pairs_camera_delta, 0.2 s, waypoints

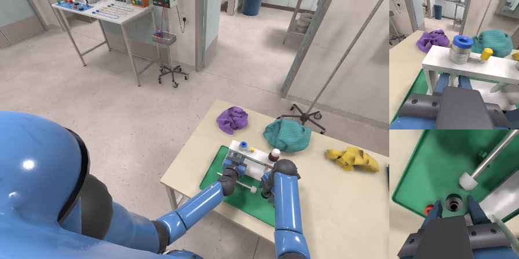R 328 288 856, 0 64 77, -38 -71 59, 62. L 216 124 901, 44 -42 79, 88 36 -30, 26. Base. Camera 867, 0 -64 -77

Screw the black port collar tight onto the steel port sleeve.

R: position x=-1 y=+0 z=-1 | L: position x=+3 y=-3 z=+6 rotation rx=-0.1 ry=+0.0 rz=+0.0 | base forward=+0 left=+0 turn_left=+0.0
